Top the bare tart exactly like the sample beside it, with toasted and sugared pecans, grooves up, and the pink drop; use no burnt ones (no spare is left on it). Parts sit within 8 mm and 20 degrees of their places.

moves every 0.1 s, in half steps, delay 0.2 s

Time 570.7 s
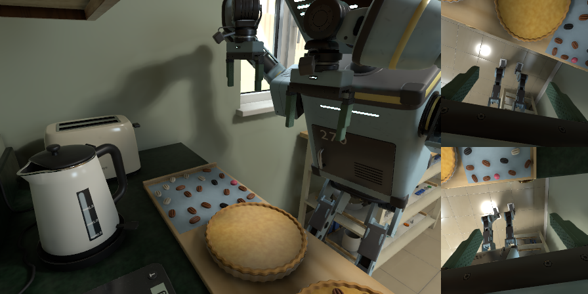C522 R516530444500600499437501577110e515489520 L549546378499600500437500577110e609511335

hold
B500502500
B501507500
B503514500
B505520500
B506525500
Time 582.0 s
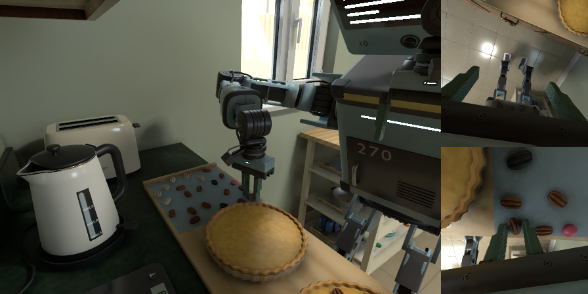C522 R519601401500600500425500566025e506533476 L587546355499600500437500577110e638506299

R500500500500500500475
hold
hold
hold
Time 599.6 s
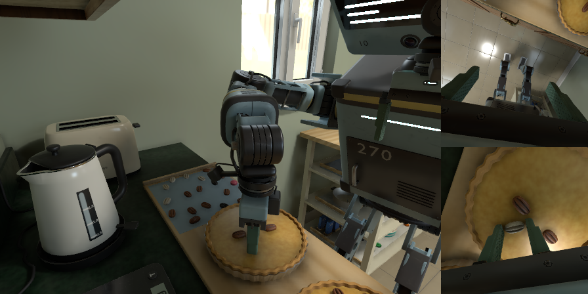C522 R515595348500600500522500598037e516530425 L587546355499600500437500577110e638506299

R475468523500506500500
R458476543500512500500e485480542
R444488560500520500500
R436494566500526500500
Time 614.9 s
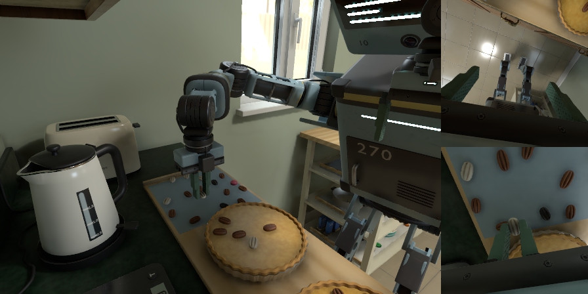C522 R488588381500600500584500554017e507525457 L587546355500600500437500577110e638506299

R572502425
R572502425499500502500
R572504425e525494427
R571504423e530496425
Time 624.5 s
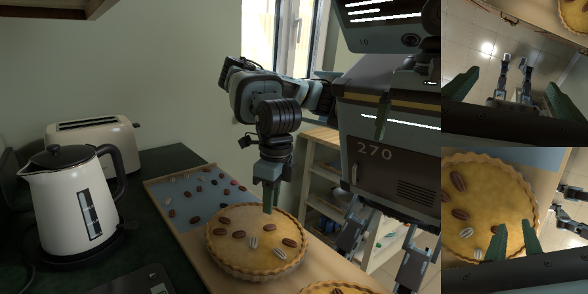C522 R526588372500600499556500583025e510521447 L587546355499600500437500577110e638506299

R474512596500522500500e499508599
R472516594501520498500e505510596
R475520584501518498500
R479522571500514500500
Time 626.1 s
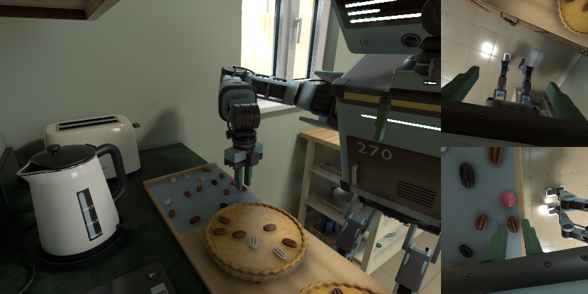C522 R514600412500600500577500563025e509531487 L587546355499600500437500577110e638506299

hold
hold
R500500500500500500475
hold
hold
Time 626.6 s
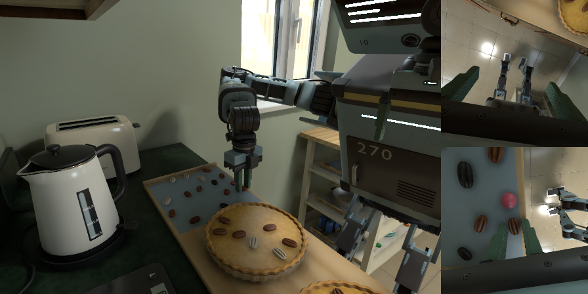C522 R514601412500600500577500563025e509531487 L587546355499600500437500577110e638506299

hold
R500496500
R500480500
R501464496500498500500
R508458478500488500500e500474479
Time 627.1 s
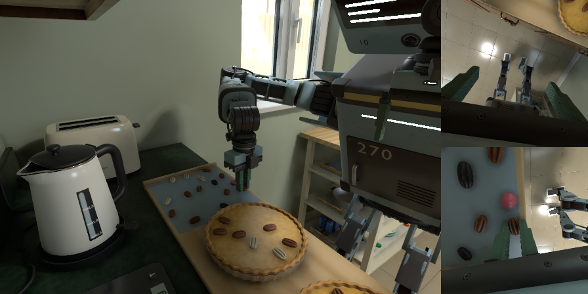C522 R514601412500600500577500563017e509531487 L587546355499600500437500577110e638506299

R516460456500476500500
R523466436500468500500
R529476422500466500500
R532484417500466500500
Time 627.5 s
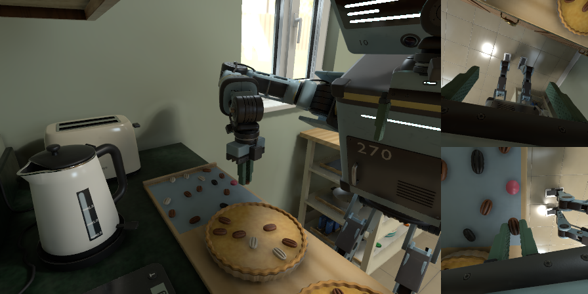C522 R516592407500600500571500570017e509526483 L587546355499600500437500577110e638506299

R533490415500464500500e499482412
R533494415498462499500e504488409
R531498414498462499500e508492410
R533502415500464500500
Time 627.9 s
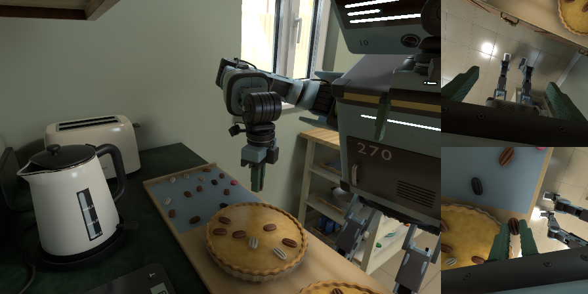C522 R523588389500600501550499587017e508522463 L587546355500600500437500577110e638506299

R533506415499464502500
R529508422497464500500
R525510434498466499500
R519512450500468500500
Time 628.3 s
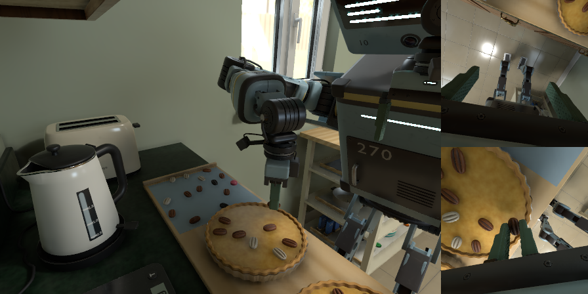C522 R531588370500600501523500597017e511522443 L587546355499600500437500577110e638506299

R514510465500472500500
R507506482500484500500
hold
hold
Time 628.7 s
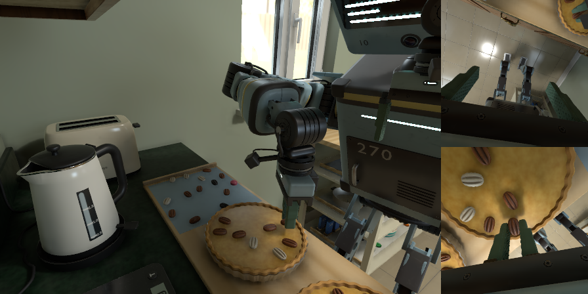C522 R536591358500600500498500600017e514525431 L587546355499600500437500577110e638506299

R500500500
hold
R503502500
R504506501
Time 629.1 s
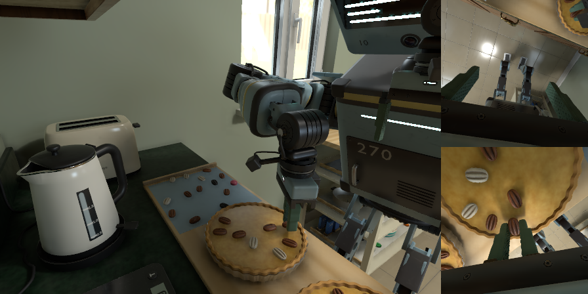C522 R536591357500600500496500600017e514525431 L587546355499600500437500577110e638506299

R504512501
R502518501
R500516500e500500500
R500508500
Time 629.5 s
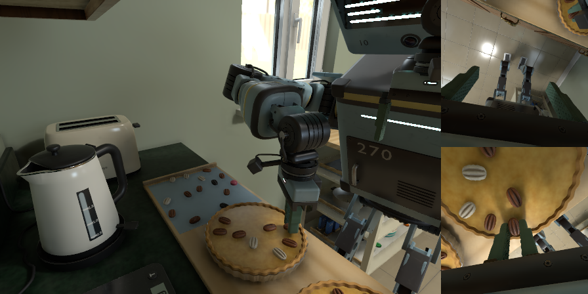C522 R537593358500600500496500600017e514526430 L587546355499600500437500577110e638506299

hold
R500500500
hold
R500500500500500500513
hold
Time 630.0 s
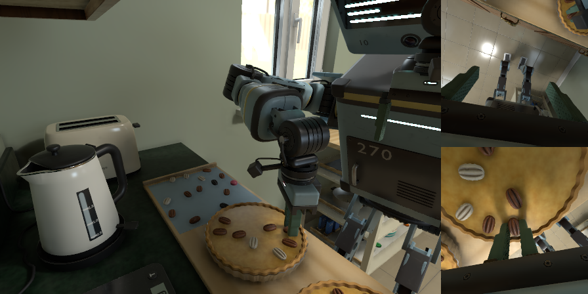C522 R537594358500600500496500600017e514526430 L587546355499600500437500577110e638506299

hold
hold
R497490503
R495476506
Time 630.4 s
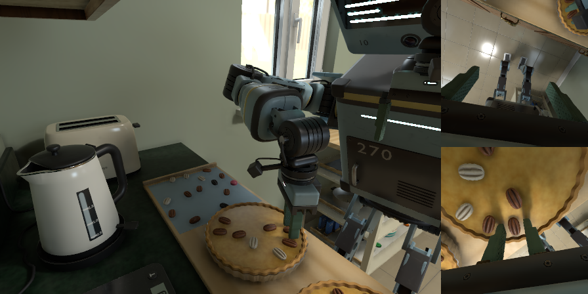C522 R537594358500600500496500600030e514526430 L587546355499600500437500577110e638506299

R489470522500494500500
R478476550500482500500
R468486575498472499500
R462492588498468499500e475502594
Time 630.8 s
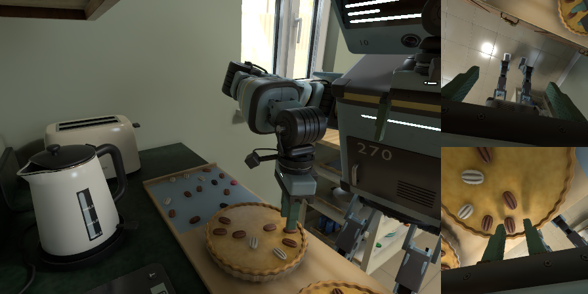C522 R535590361500600500493500600030e513524433 L587546354499600500437500577110e638506299

R459496594500466500500e481500599
R458500596503464500500e487506599
R458504596503464500500e492514599
R458508596501464498500e498520601
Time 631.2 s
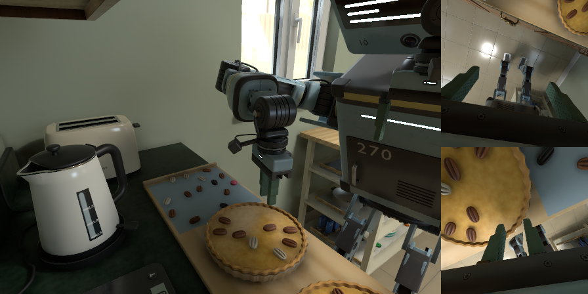C522 R526588381500600499468501595030e508524453 L587546355499600500437500577110e638506299

R459510594500462500500e505520602
R459514594500462500500
R462520588501464498500
R465524578501466498500
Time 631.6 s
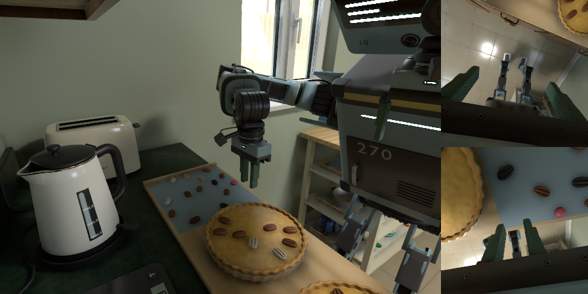C522 R516590402500600499442501582030e507528476 L587546355499600500437500577110e638506299

R472524560502468501500
R481522544502470501500
R488516526501476498500
R497508510
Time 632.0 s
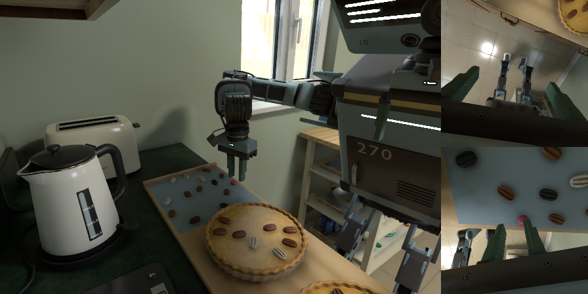C522 R509595418500600499423500564030e511534494 L587546355499600500437500577110e638506299

hold
hold
hold
hold
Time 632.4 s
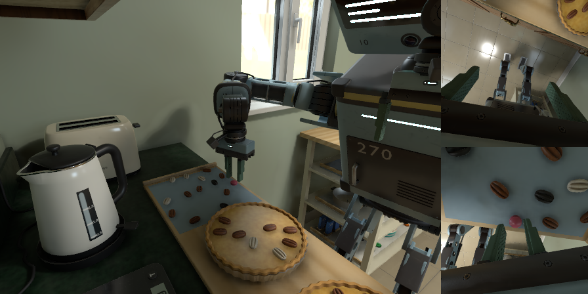C522 R508597420501600500419501558030e512536497 L587546355499600500437500577110e638506299

R497516500
R497530500
R500522500
R500506500
hold
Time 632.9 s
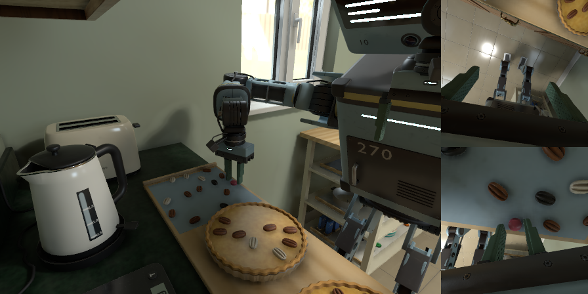C522 R508600420501600500419500558030e512537497 L587546355499600500437500577110e638506299

hold
R500500500499500502470
hold
hold
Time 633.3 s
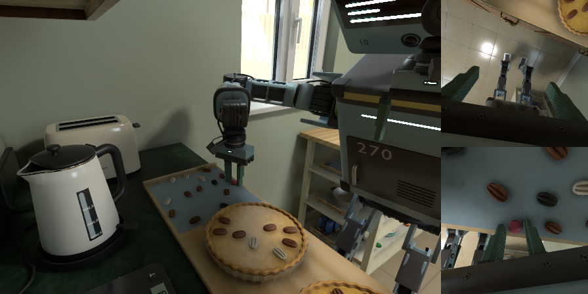C522 R508601420500600500419500558030e512537497 L587546355499600500437500577110e638506299

hold
R500490500
R500472500
R502458486e495478485
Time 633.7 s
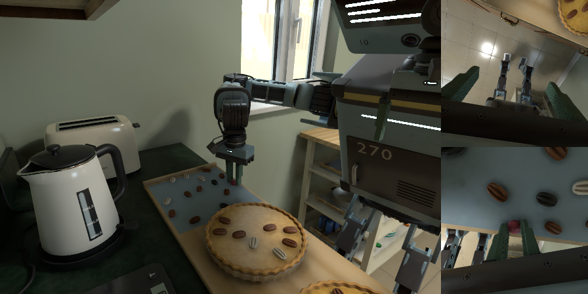C522 R508601420500600499419500558020e512538497 L587546355499600500437500577110e638506299

R506454463e490470460
R506460437503500500500e481466436
R510470417
R511476404
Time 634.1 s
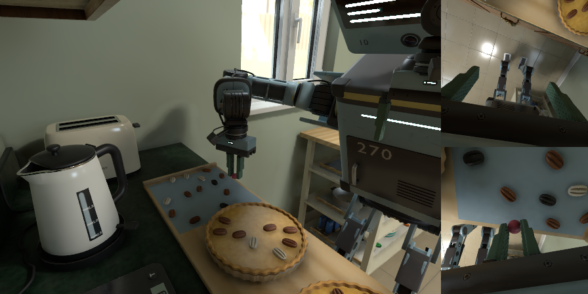C522 R509592415500600500419500558020e511533494 L587546355500600500437500577110e638506299

R513486401
R513492401
R513496401e498488404
R512500400e505488402
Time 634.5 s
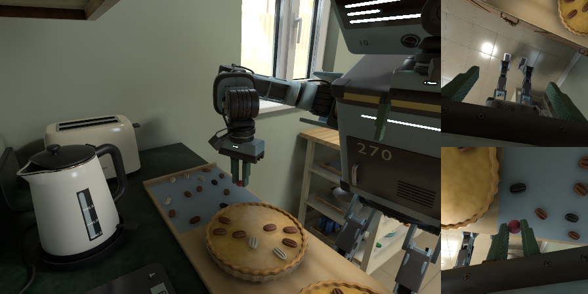C522 R512587393500600501419500558020e507528473 L587546355499600500437500577110e638506299

R512502400
R512506405
R512508415
R509510431
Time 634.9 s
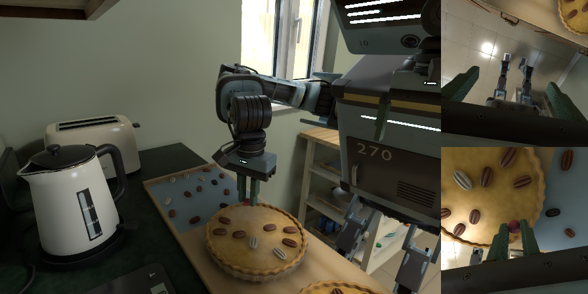C522 R515587371501600501419500558020e508526451 L587546355500600500437500577110e638506299

R504512449
R503510469
R502504488499500502500
hold
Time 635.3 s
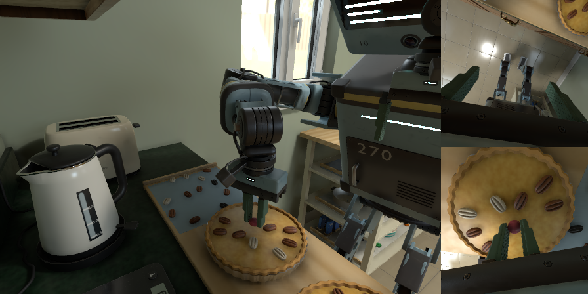C522 R517590358500600501419500558020e511529435 L587546355499600500437500577110e638506299

R499500502
hold
R500510500
R500526500e500506497
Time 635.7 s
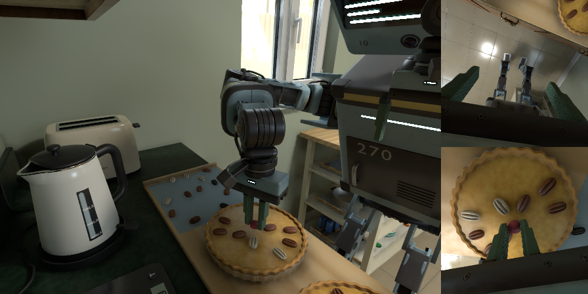C522 R517590357500600500419500558020e512529434 L587546355499600500437500577110e638506299

R502528501
R502514501
R500504500
hold
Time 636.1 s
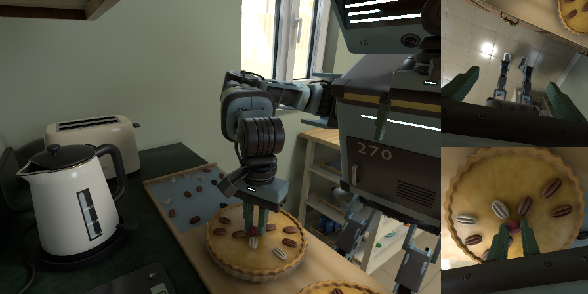C522 R517594357500600500419500558020e512530433 L587546355499600500437500577110e638506299

hold
R500500500500500500510
R500500500500500500508
hold
hold
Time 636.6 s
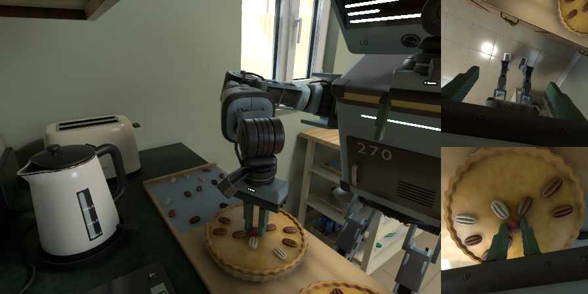C522 R517594357500600500419500558028e512530433 L587546355499600500437500577110e638506299

R497490500
R496474502
R482466511500498500500
R458474530500496500500
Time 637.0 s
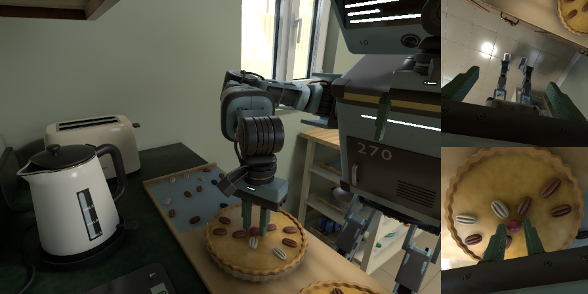C522 R517593357500600500419500558028e512530434 L587546355499600500437500577110e638506299

R435484545500492500500
R419492555500486500500e484502552
R412498559500480500500e486504551
R412500559500476500500e488506551
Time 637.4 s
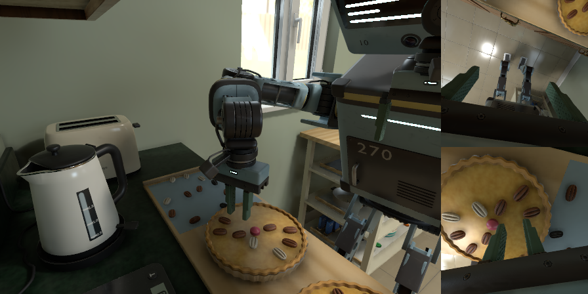C522 R506587364500600500416500554028e510529440 L587546355499600500437500577110e638506299

R414504558501474498500e491512542
R412506559500472500500e492512538
R414514561500472500500e493512533
R414514558500472500500
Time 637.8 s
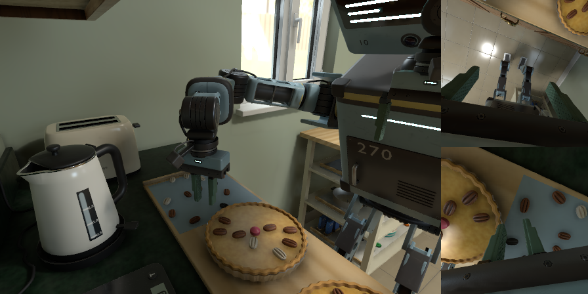C522 R486588377500600500407500538028e507530451 L587546355499600500437500577110e638506299

R419522555500474500500
R427524548500478500500
R443526539502484501500
R461526527502490501500
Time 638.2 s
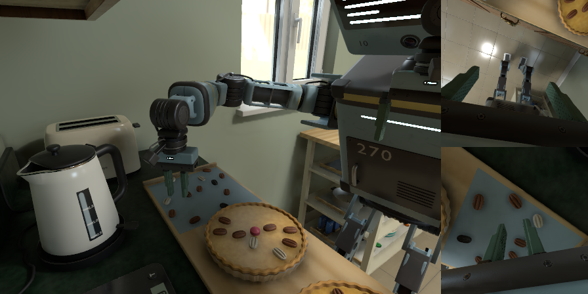C522 R467592390500600499402501518028e506534457 L587546355499600500437500577110e638506299

R476518516500494500500
hold
hold
hold
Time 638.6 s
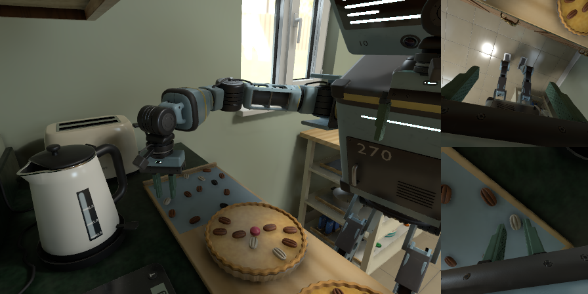C522 R460596395501600500401501511028e505538458 L587546355499600500437500577110e638506299

hold
hold
R500518500500498500500
R500532500500496500500
R502526501
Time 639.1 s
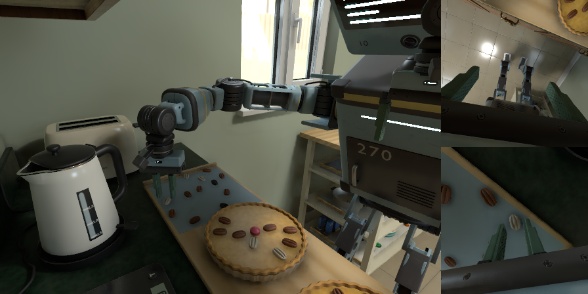C522 R460596395500600500401500511028e505538458 L587546355499600500437500577110e638506299

hold
hold
hold
R499500502500500500472
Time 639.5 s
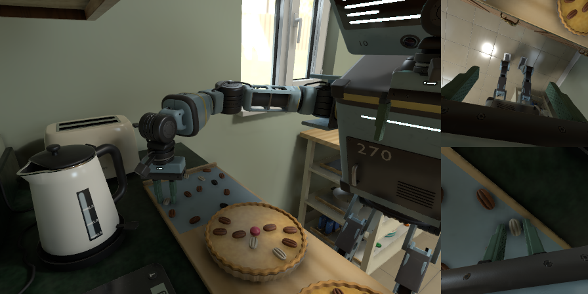C522 R460601395500600500400500509028e505540458 L587546355499600500437500577110e638506299

hold
hold
hold
R501490498e501488498
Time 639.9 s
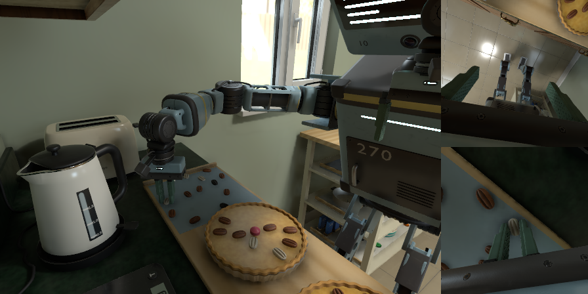C522 R460601395500600500400500509017e505540458 L587546355499600500437500577110e638506299

R500470497
R509456487499506502500
R525458471502520501500
R542462451502530501500
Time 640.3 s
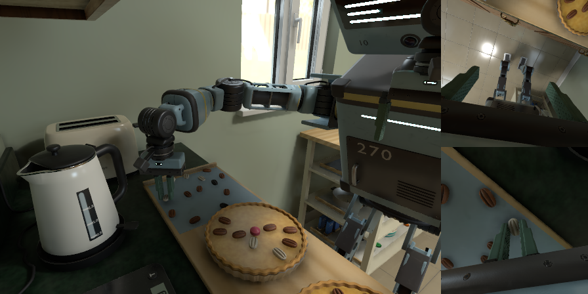C522 R460596395500600500401500510017e505538458 L587546355499600500437500577110e638506299

R554472433500534500500
R559480427500536500500e509482458
R562488424500536500500e512480449
R565492424500536500500
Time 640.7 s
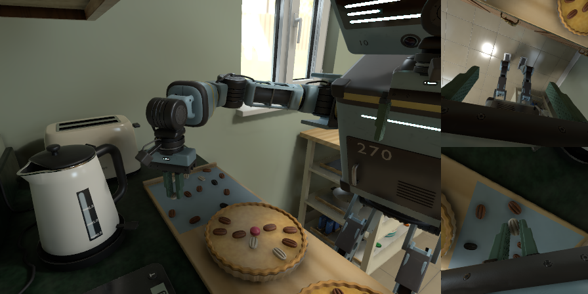C522 R470589383500600500405500532017e506534453 L587546355499600500437500577110e638506299

R565496424500536500500
R562498424497536500500
R562504424497536500500
R559506427500536500500e525496437
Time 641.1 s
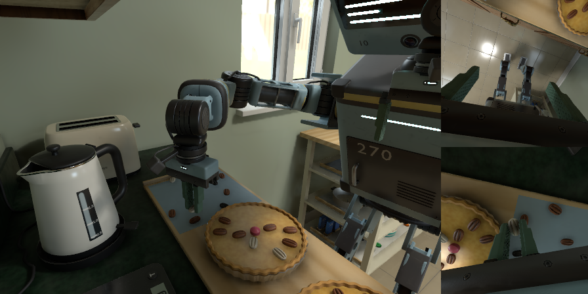C522 R484588366500600500418500557017e509531441 L587546355499600500437500577110e638506299

R555510436500536500500e525494443
R543512447499534502500
R531512461500532500500
R519510477500526500500
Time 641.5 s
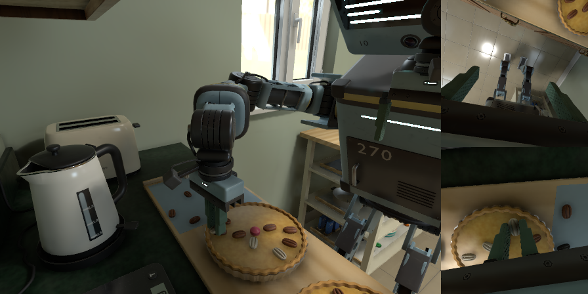C522 R497589351500600500437500577017e514531428 L587546355499600500437500577110e638506299

hold
hold
R500500500
hold
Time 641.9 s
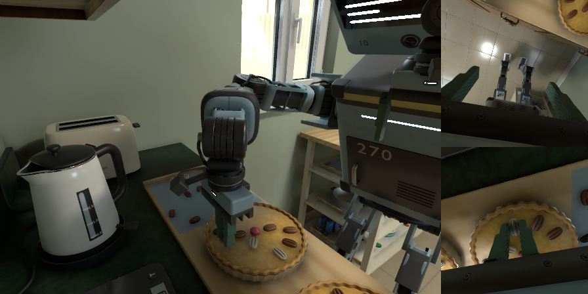C522 R501591347500600500449500586017e517532423 L587546355499600500437500577110e638506299

R500508500
R497522500500498500500
R497524500500496500500
hold
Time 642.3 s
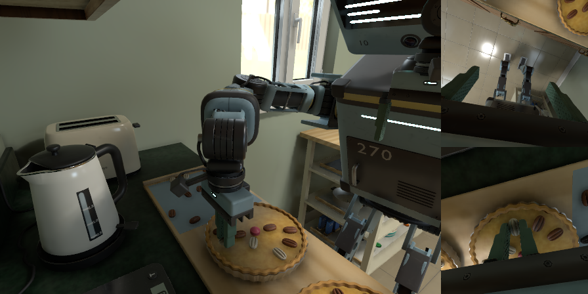C522 R501592347500600500448500586017e517532423 L587546355499600500437500577110e638506299

hold
R500500500500500500510
R500500500500500500508
hold
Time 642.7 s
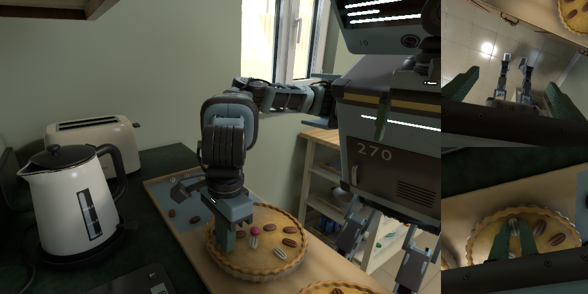C522 R500594347500600500447500585017e516534422 L587546355499600500437500577110e638506299

hold
R500498500
R499482502
R495466506
R484466525500498500500
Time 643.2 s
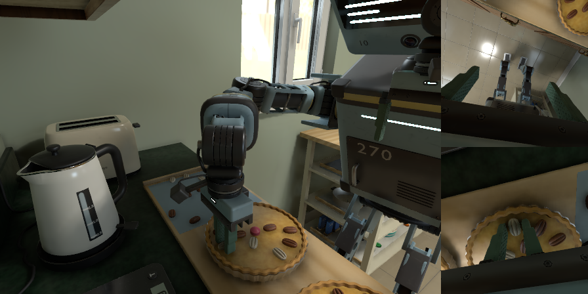C522 R500594347500600500447500585025e516534422 L587546355499600500437500577110e638506299

R472476545500496500500
R461488558500492500500e477488551
R457498566501486498500e478492557
R456508567501484498500e479498561
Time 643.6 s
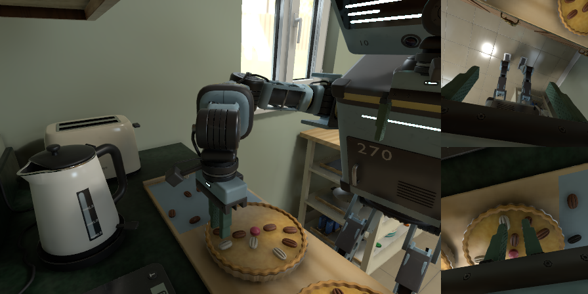C522 R497588352500600500446500584025e514531428 L587546355499600500437500577110e638506299

R456518567500484500500
R461526558500484500500
R470534548501486498500
R480532533500490500500
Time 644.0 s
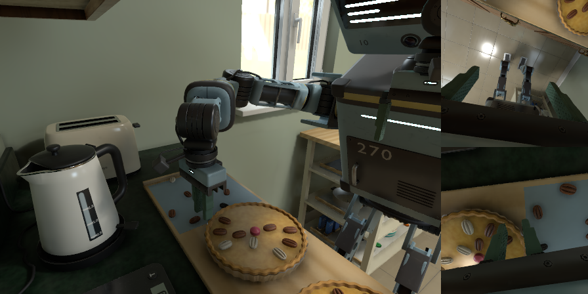C522 R487589367500600500437500577025e509530441 L587546355499600500437500577110e638506299

R489526519500494500500
R495514509
hold
hold
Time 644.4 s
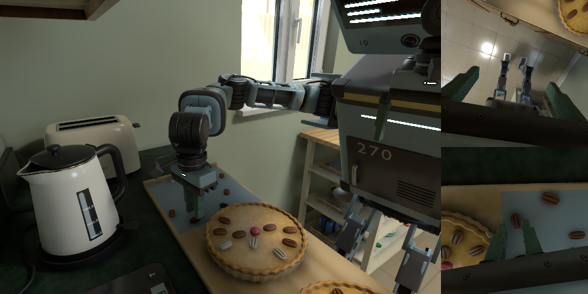C522 R482596375500600500430500572025e507534448 L587546355499600500437500577110e638506299

R500518500500502500500
R500532500500504500500
R500524500500504500500
hold
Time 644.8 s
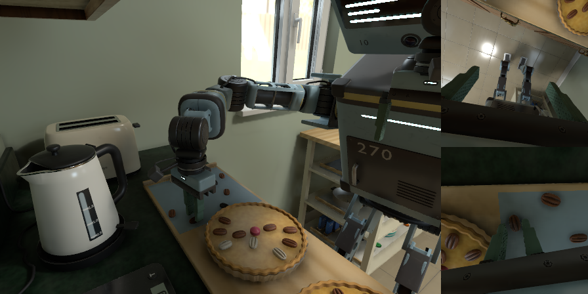C522 R482599375500600500431500572025e507535448 L587546355499600500437500577110e638506299

hold
R500500500
hold
R500500500500500500475
hold
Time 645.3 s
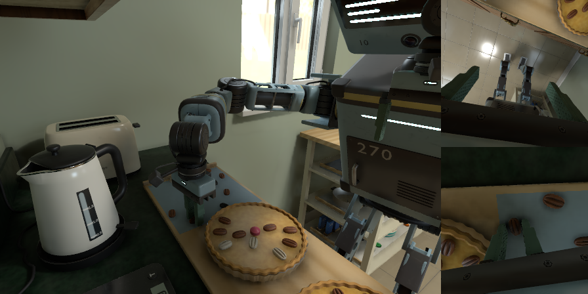C522 R482601375500600500432500573025e507537448 L587546355499600500437500577110e638506299

hold
hold
R500490500
R500472500
R508456488500498500500
